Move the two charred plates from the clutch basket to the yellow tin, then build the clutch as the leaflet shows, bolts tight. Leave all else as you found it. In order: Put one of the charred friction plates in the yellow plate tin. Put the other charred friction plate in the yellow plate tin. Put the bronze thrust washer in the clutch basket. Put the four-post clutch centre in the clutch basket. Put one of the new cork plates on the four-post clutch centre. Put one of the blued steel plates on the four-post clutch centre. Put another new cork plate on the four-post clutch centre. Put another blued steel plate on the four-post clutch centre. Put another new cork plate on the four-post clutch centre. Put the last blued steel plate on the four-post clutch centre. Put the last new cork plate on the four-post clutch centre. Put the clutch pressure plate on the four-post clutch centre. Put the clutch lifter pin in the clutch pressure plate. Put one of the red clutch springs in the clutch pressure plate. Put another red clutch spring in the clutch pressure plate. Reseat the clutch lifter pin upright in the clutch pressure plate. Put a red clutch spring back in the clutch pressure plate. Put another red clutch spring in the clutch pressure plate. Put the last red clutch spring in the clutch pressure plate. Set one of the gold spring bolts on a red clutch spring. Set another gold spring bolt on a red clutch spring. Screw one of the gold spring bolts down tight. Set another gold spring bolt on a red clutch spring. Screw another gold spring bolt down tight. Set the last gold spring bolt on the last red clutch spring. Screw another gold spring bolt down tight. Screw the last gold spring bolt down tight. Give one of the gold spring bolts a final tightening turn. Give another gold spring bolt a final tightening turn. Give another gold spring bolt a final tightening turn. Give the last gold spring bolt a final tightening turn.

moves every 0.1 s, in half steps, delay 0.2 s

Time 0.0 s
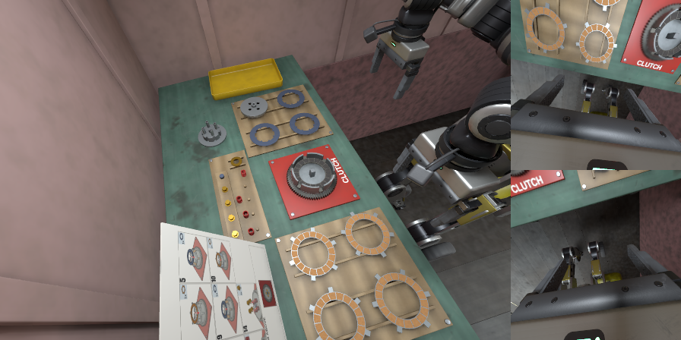C557 R579612388500600500475500597110e593569458 L568610301500600500475500597110e625570260

hold
R500496500 L500496500
R500486500e500486500 L500486500e500486500
R500470500e500470500 L500470500e500470500
R500458500e500460500 L500458500e500460500
R500450500e500456498 L500450500e500454502
R500454500e500456498 L500454500e500456502
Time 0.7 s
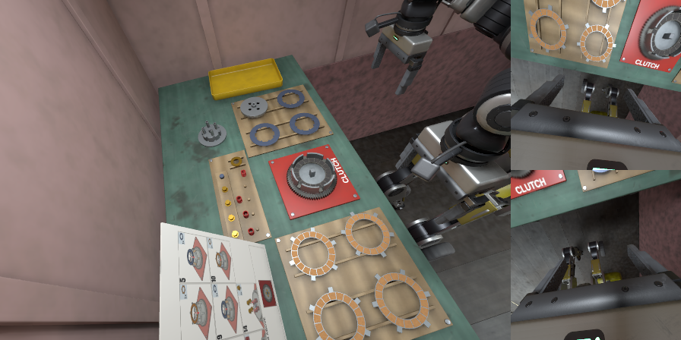C557 R579606388500600500475500597110e593563458 L568604301500600500475500597110e625565260

R500460500e500460500 L500460500e500460500
R500462500e500462500 L500462500e500462500
R500462500e500462500 L500462500e500462500
R500462500e500462500 L500462500e500462500
R500464500e500462500 L500462500e500462500
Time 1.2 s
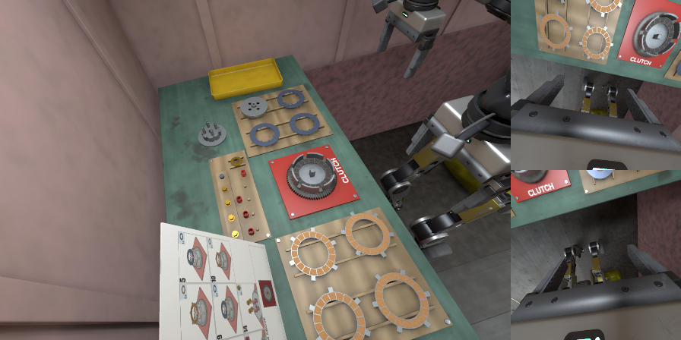C557 R579594388500600500475500597110e593552457 L568592301500600500475500597110e625553260

R500464500e500462500 L500462500e500462500
R500462500e500462500 L500462500e500462500
R500462500e500462500 L500462500e500462500
R500468500e500464502 L500470500e500466498
R500482500e500472502 L500482500e501474496
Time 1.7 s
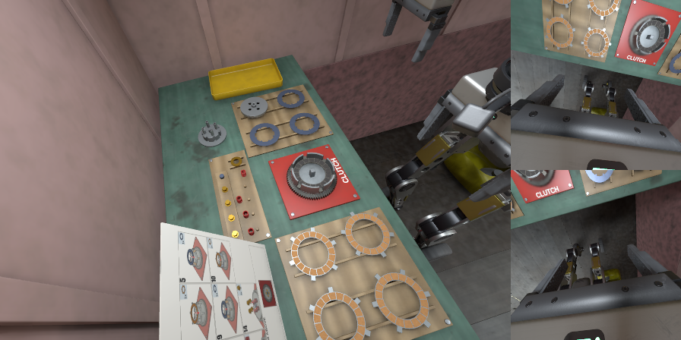C557 R579584388500600500475500597110e593541457 L568581301500600500475500597110e625543261

hold
R500500500
hold
hold
hold
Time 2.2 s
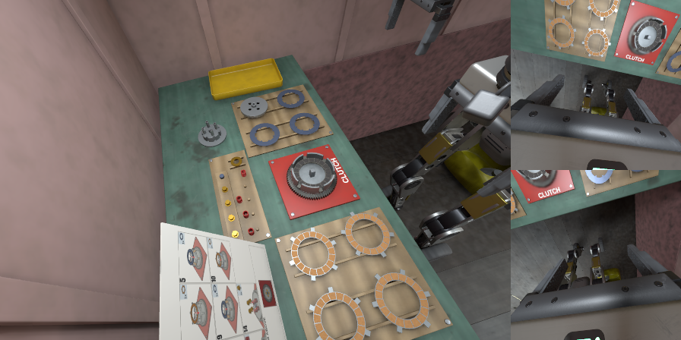C557 R579581388500600500475500597110e593538458 L568579301500600500474500597110e625540260

B503500497
B512500485
B526499468
B540498451
R493502503 L493502503 B549498440
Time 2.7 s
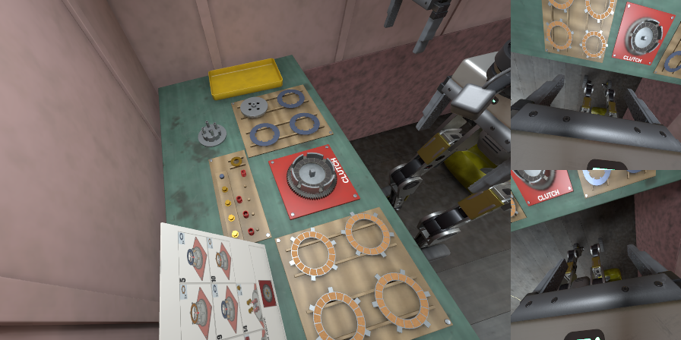C557 R575581391499600500479500598110e592538460 L561579305499600500479500598110e615539261

L495502503 B553497436
B552497437
R502500502 B547497443
B537498454
B524499470
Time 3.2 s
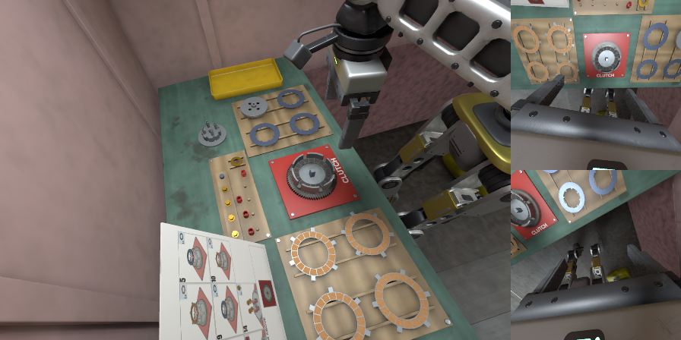C557 R556581410500600500502500600110e589538474 L522579330500600500502500600110e566539275

R504498498 B510500489
R504496496 L506496495 B507500508
B517500526
R496500496 L498502496 B531501542
B543502555
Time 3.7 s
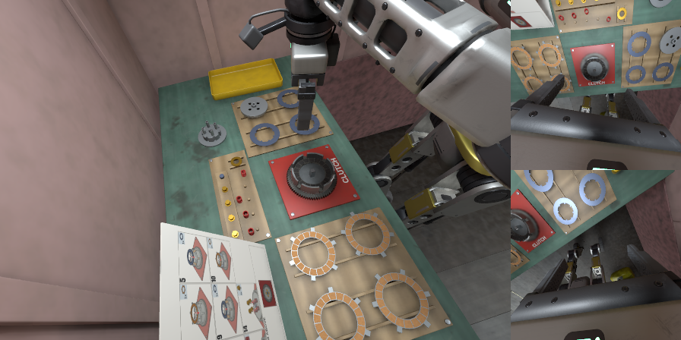C557 R549581413499600500504500600110e582538475 L513578333499600500504500600110e555539277

L496504496 B550503562
R500500498 B552503565
B549503562
B542502554
L502498500 B532502541
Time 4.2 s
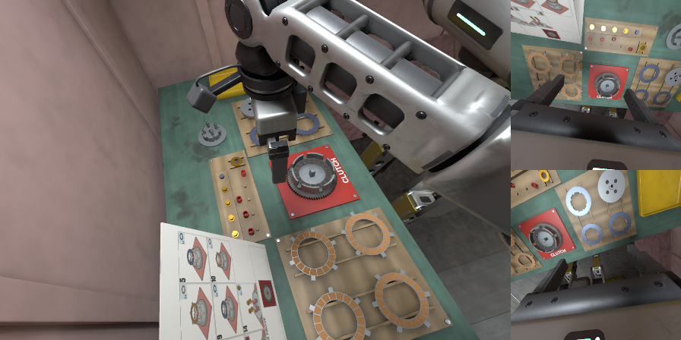C557 R509581387500600500479500598110e532538458 L495579301500600500479500598110e551540259

B519501525
hold
R505498505 L503498505
hold
L498500501
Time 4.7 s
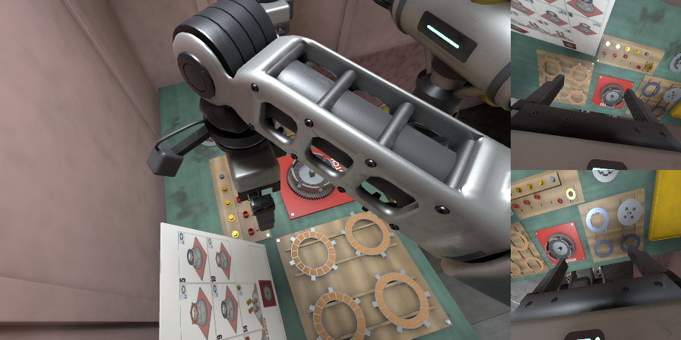C557 R502581379500600500473500596110e515538449 L492579292500600500473500596110e550540252

hold
hold
R500500500
hold
hold
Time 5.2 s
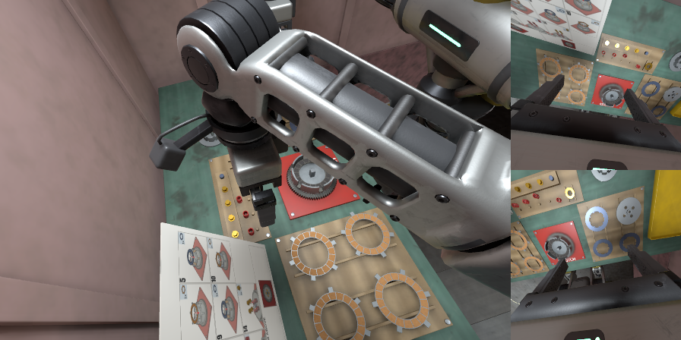C557 R502581379500600500473500596110e515538449 L492579293500600500473500596110e550539252

hold
E500504
E502520
E505541
E507553
E506544
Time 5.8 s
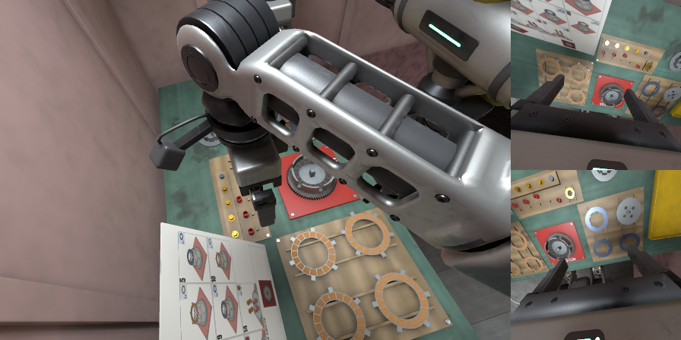C557 R502581379500600500473500596110e515538449 L492579293500600500473500596110e550539252

hold
hold
hold
hold
hold
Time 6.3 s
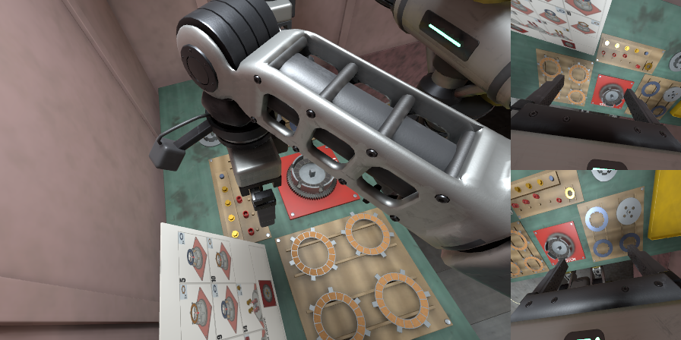C557 R502581379500600500473500596110e515538449 L492579293500600500473500596110e550539252

hold
R505508491500502500460 L512508495500500500460
R512520480500504500460 L526520489500498500460
R521540462500506500460 L546536477500496500460
R530556446500508500462 L564550470500496500472
R534564437500510500500 L576560465500496500500
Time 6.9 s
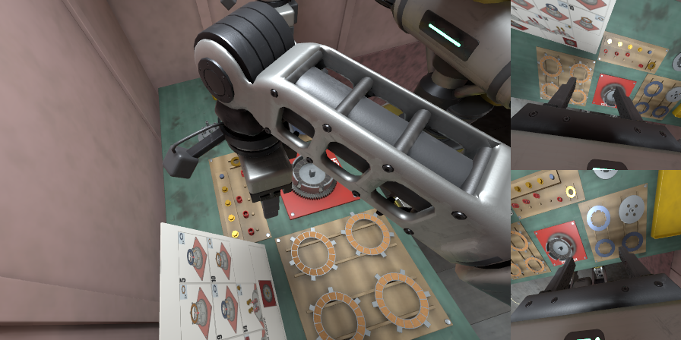C557 R504586375500600500476500597070e513538446 L498583290500600500472500596058e554542247

R537568434500512500500 L581562464501494498500
R537572434500512500500e467510431 L581562464501494498500
R537572434500512500500 L579562464500494500500
R537572435500512500500 L581564464500494500500
R537572435498512499500 L581564464501494498500
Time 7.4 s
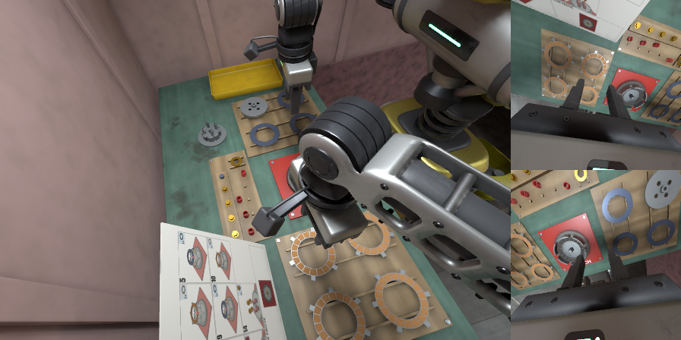C557 R514605357500600501487499599042e504542428 L519600280500600500467500594042e573551233

R537574435498510499500 L579564464501496498500
R534574439498510499500 L579566464500496500500
R530570446499510502500 L579566464500494500500
R524562457499508502500 L581566464500494500500
R516546473 L579566464500494500500
